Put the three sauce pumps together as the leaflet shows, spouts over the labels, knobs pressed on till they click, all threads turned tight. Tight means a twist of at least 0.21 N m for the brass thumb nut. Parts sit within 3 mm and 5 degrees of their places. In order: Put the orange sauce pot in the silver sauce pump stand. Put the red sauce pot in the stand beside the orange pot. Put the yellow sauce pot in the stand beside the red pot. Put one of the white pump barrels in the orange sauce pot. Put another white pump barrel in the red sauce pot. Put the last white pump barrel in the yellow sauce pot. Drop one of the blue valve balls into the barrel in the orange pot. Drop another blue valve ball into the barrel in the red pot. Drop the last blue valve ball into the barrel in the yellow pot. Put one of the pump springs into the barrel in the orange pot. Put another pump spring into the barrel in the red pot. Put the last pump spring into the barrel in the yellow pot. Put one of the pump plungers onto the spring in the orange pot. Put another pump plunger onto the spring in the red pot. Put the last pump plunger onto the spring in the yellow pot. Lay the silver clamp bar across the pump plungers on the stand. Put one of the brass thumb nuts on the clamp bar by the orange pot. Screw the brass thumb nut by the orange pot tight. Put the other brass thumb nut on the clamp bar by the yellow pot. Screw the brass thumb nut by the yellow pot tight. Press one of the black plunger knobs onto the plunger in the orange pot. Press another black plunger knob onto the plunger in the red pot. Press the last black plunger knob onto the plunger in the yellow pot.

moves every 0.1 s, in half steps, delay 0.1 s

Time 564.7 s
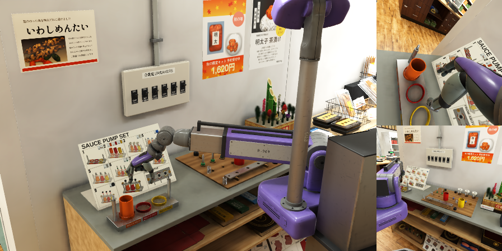C521 R453692600500600500401500513070t515505622i524590623m506590623r492531578l482532570e506643595

R581476589
R581480589
R581482589
R579486589
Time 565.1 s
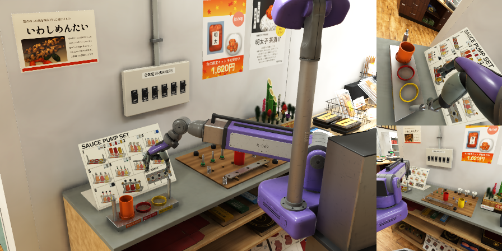C521 R468688617500600500401500514070t515505622i524590623m506590623r492531578l482532570e521640609

R581492589
R583496589500502498500
R583498587
R583498587500504498500
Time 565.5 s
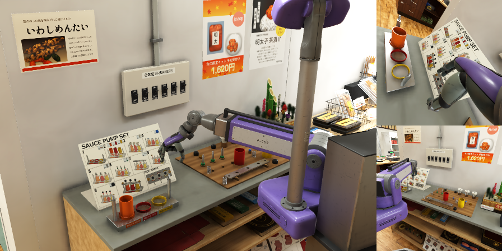C521 R484686635500600500401500514070t515505622i524590623m506590623r492531578l482532570e534638622

R583498587
R585496587502504500500
R585494587
R585494585
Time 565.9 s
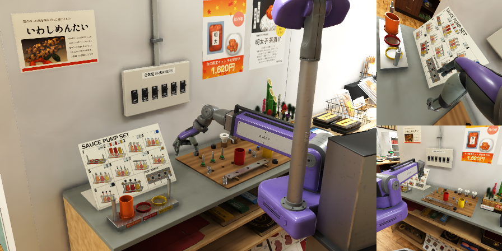C521 R500686652500600500401500516070t515505622i524590623m506590623r492531578l482532570e548638635

R585492585500504498500
R587494581500506498500
R591496580500508498500
R594504576500510498500
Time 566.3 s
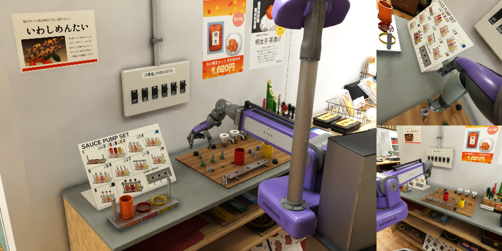C521 R515685666500600500402500518070t515505622i524590623m506590623r492531578l482532570e561637648

R596508572502512498500
R598514568502512500500
R598516568500514500500
R598518568500514498500
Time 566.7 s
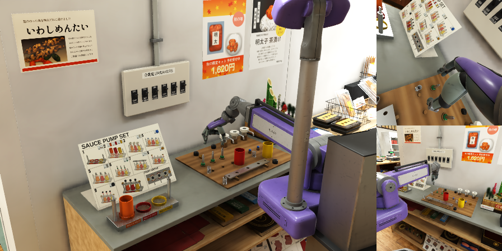C521 R535686683499600500403499526070t515505622i524590623m506590623r492531578l482532570e576639658

R596520568500516498500
R598522568502516498500
R594524564500514498500
R585526557500512498500
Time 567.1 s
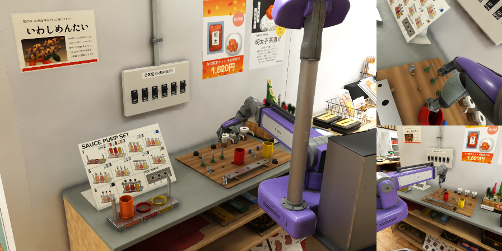C521 R554691696499600500406499535070t515505622i524590623m506590623r492531578l482532570e591642666

R567524546500510498500
R546524531502508498500
R525528516
R510524505
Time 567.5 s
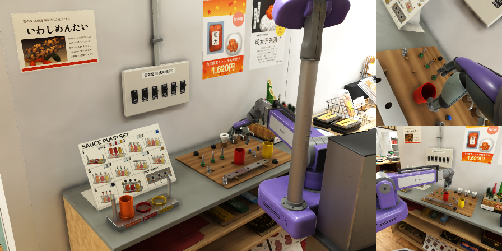C521 R568696706500600499409500542070t515505622i524590623m506590623r492531578l482532570e601646673

R502512500500502500500
hold
hold
hold
